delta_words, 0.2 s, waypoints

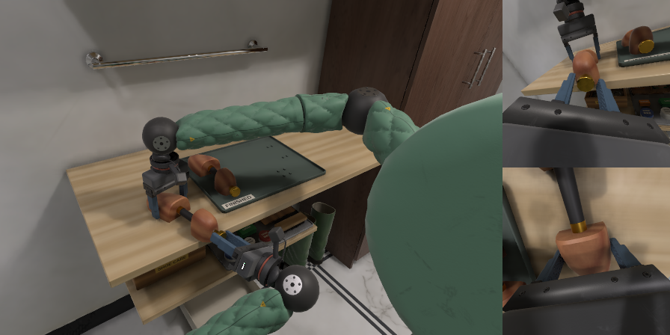R -198 532 655, 0 100 0, -63 0 -78, 83. L -46 524 533, -77 -1 64, 56 49 67, 40. Base. Camera 546, 2 52 85, 100 -4 0

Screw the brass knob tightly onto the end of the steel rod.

R right 0 tipaway 0 close 10 L down 1 away 1 tipaway 19 tipright 17 B500500500
